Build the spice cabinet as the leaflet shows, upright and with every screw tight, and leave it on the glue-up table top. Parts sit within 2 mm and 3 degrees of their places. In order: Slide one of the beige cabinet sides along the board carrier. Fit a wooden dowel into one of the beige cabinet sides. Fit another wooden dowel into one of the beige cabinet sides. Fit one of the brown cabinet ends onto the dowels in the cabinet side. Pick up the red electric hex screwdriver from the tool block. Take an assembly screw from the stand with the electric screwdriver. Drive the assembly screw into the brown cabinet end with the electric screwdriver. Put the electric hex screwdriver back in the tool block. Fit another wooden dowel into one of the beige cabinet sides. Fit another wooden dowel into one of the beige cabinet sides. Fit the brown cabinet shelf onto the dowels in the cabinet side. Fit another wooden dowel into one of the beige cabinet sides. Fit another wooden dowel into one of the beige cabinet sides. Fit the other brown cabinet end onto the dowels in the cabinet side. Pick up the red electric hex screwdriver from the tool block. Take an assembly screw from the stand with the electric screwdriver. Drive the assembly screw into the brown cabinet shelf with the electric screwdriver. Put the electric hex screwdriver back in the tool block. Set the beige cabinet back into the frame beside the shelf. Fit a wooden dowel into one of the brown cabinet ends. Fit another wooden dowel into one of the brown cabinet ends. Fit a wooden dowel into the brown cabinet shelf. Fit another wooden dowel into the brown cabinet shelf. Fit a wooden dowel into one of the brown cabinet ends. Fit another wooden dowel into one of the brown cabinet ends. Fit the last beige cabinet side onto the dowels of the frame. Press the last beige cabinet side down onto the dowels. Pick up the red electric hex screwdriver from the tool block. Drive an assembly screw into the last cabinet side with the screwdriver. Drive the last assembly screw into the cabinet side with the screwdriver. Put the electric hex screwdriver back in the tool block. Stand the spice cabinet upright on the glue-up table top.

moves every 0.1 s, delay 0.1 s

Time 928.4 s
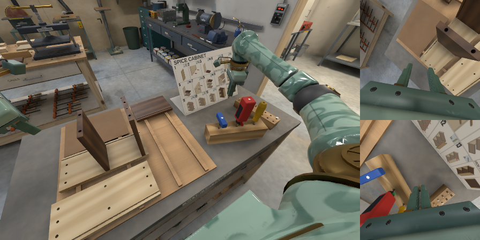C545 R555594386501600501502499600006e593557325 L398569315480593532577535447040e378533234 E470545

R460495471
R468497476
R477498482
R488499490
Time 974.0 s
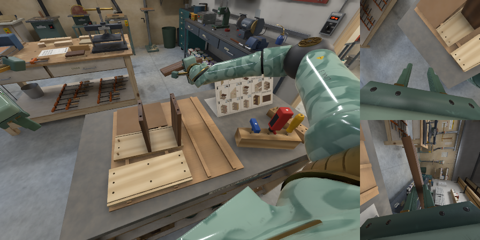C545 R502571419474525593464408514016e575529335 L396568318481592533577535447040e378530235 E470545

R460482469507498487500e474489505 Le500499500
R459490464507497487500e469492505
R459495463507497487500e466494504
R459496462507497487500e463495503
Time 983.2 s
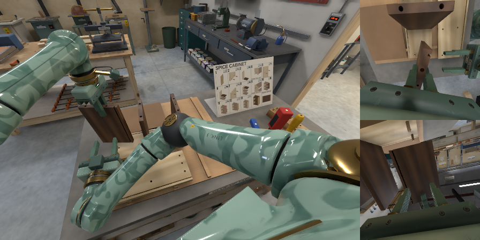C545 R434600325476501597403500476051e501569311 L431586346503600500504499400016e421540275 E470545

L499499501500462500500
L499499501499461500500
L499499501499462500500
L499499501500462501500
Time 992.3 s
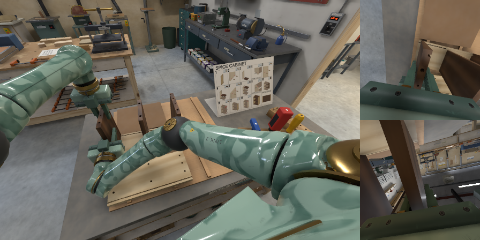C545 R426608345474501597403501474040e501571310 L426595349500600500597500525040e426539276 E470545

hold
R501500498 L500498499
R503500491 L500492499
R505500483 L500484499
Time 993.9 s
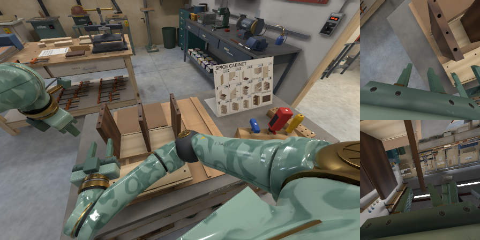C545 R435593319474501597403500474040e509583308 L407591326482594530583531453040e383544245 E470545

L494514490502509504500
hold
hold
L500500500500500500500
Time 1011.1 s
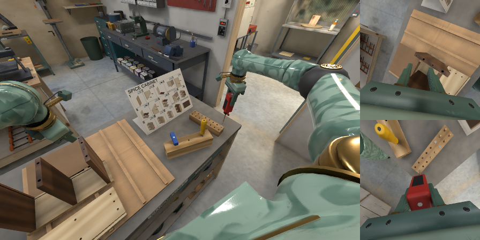C545 R566613397501600501481499598042e592546329 L402595327481592534577535447040e381547244 E470545

R499505499
R499502500
R500502499
R500502499
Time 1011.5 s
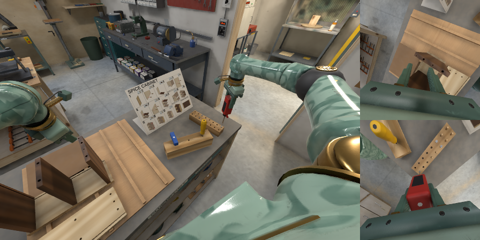C545 R565617397502600501481499598042e591547329 L402595327481592534577535447040e381547244 E470545

R500502499
R500502499
R500502499
hold
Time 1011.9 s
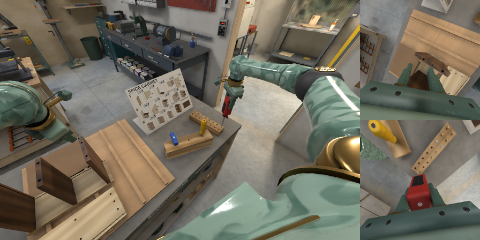C545 R565618396502600501481499598042e591548329 L402595327481592534577535447040e381548244 E470545

hold
R501499500
R501497500
R500494500
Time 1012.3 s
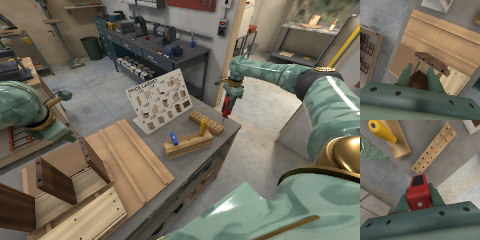C545 R565618396502600501481499598042e591548329 L402595327481592534577535447040e381548244 E470545

R500489499
R500483499
R500478499
R500476499e503488500
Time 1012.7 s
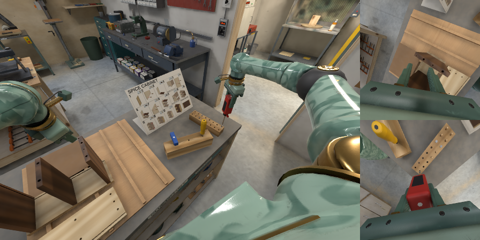C545 R565613396502600501481499598042e592545329 L402595327481592533577535447040e381547244 E470545

R500477499
R499481499
R500486499
R500492500
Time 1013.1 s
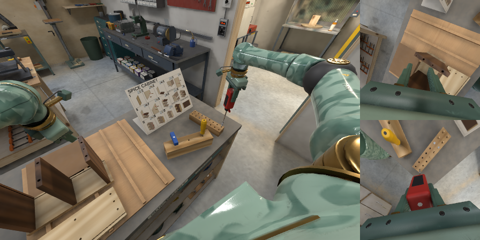C545 R565605396502600501481499598042e593542328 L403595327481592533577535447040e381547244 E470545

hold
hold
hold
hold
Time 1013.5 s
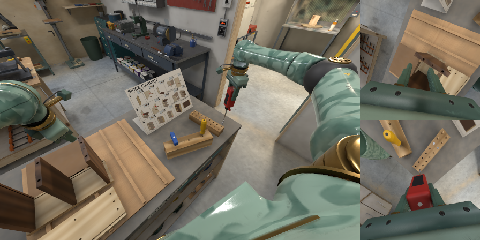C545 R566604396502600501481499598042e593541329 L402595327481592534577535447040e381547244 E470545

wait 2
L502503491505496501500
L504507482510491502500
L505512471515486504500
L506514464519483505510
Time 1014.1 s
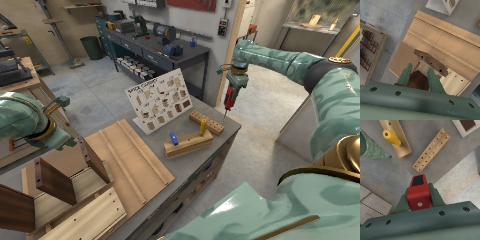C545 R566604396502600501481499598042e593541329 L404597321474587542581544462040e378550237 E470545

L508516460522481505500
R500498499 L509515461522480504500
L508514460522480504500
L507514460522480504500
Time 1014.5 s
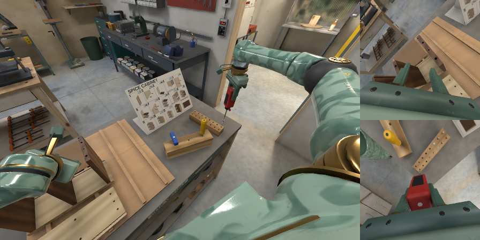C545 R566604396502600501481499598042e593541328 L407604304453567557583556501050e376561228 E470545

L505516462523480504500
L503518464524481503500
L499522468525484501500
L494526473527486499500e511528476
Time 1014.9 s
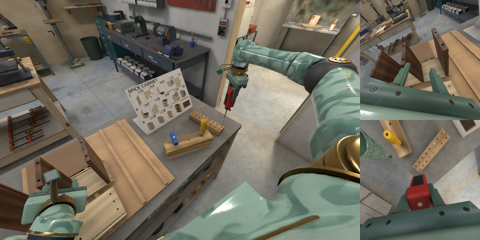C545 R565604396502600501481499598042e593541329 L409612289436544563575551541050e381578219 E470545

L487530483528490496500e504513481
L481534493528495494500e500505486
L475536502528500492500e497499492
L473534508526503491500e499500493
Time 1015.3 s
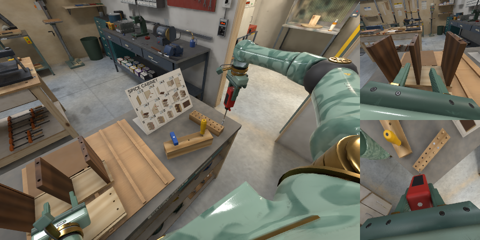C545 R565604396502600501481499598042e593541329 L401626285433522571574523563050e382582213 E470545

L476527510521504492500e502504493
L483519508514504495500e503506493
L491510505508503497500
hold
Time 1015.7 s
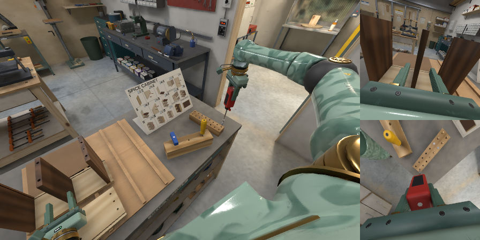C545 R566604396502600501481499598042e593541329 L394634288438510578579502562050e383584211 E470545

hold
hold
hold
L499500499
L499501500
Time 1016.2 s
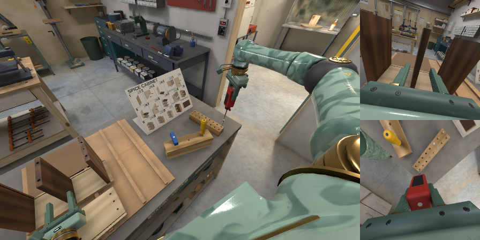C545 R566604396502600501481499598042e593541329 L394634288438510578579502562050e383584211 E470545

hold
hold
hold
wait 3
L496500502
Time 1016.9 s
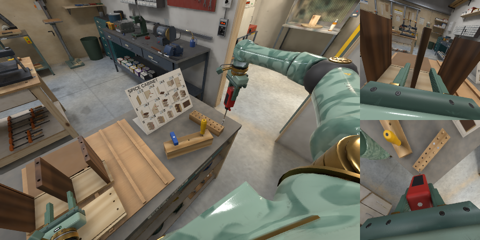C545 R566604396502600501481499598042e593541329 L393635289438510578579502562050e383584211 E470545

L492502505e500500499
L487503510e501501499
L485504514
L484502518
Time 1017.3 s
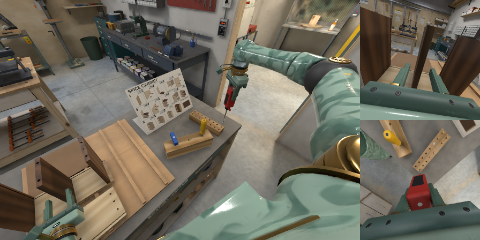C545 R566604396502600501481499598042e593541329 L388636293438510578579502562050e383584211 E470545

L484502520
L485502520
L485502519
L488502515e500496512
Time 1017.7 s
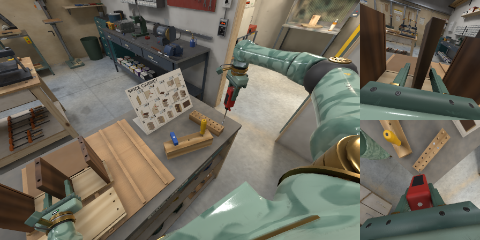C545 R566604396502600501481499598042e593541328 L382637301438510578579502562050e384583216 E470545

L491501510
L495500505
hold
hold
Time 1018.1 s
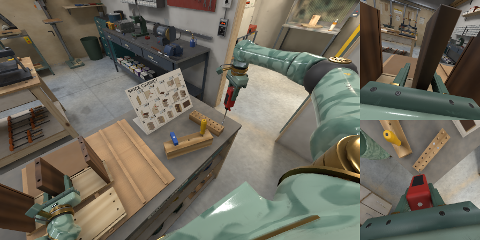C545 R566604396502600501481499598042e593541329 L379638305438510578579502562050e384582219 E470545

L500500499500500500460
L500500499500500500460
L500500500500500500460
L500499500500500500484
hold
